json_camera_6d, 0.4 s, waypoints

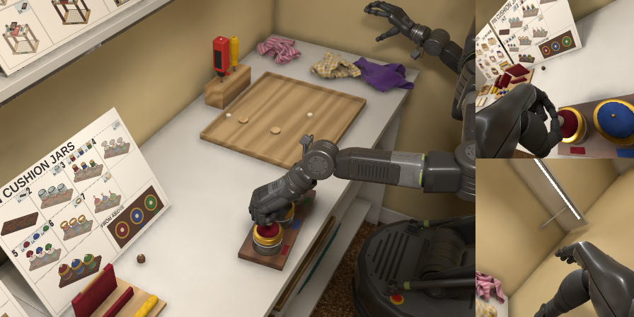R 470 -465 1920, -70 -5 72, -43 -77 -48, 96, tips 15 -12 123, 21 106 124, 4 106 125, -13 107 122, -28 104 102. L 71 145 1289, 1 78 63, 100 -1 1, 0, tips 17 -38 107, 19 -52 108, 6 -43 74, -10 -40 67, -22 -39 60. Base. Camera 1025, 0 -78 -63
{"right": {"position": [0.470, -0.465, 1.920], "rotation": [-0.571, 0.642, -0.511, -0.434, -0.765, -0.475], "gripper": 0.096, "thumb": [0.015, -0.012, 0.123], "index": [0.021, 0.106, 0.124], "middle": [0.004, 0.106, 0.125], "ring": [-0.013, 0.107, 0.122], "little": [-0.028, 0.104, 0.102]}, "left": {"position": [0.071, 0.145, 1.289], "rotation": [-0.014, -0.631, 0.776, 1.000, -0.013, 0.007], "gripper": 0.000, "thumb": [0.017, -0.038, 0.107], "index": [0.019, -0.052, 0.108], "middle": [0.006, -0.043, 0.074], "ring": [-0.010, -0.040, 0.067], "little": [-0.022, -0.039, 0.060]}, "base": [0.000, 0.000, 0.000]}

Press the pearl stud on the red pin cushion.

{"right": {"position": [0.470, -0.465, 1.920], "rotation": [-0.571, 0.641, -0.513, -0.434, -0.766, -0.474], "gripper": 0.096, "thumb": [0.015, -0.012, 0.123], "index": [0.021, 0.106, 0.124], "middle": [0.004, 0.106, 0.125], "ring": [-0.013, 0.107, 0.122], "little": [-0.028, 0.104, 0.102]}, "left": {"position": [0.071, 0.151, 1.294], "rotation": [-0.014, -0.631, 0.776, 1.000, -0.013, 0.007], "gripper": 0.000, "thumb": [0.017, -0.042, 0.105], "index": [0.019, -0.050, 0.107], "middle": [0.006, -0.043, 0.072], "ring": [-0.010, -0.040, 0.064], "little": [-0.021, -0.039, 0.057]}, "base": [0.000, 0.000, 0.000]}
